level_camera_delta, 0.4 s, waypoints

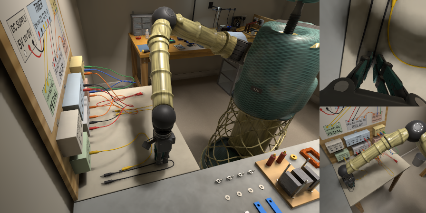R 23 655 498, 0 100 0, -28 0 96, 14. Base. Camera 676, 2 61 80, 100 -3 0

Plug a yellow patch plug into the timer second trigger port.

R501506500500500500493 B500500500
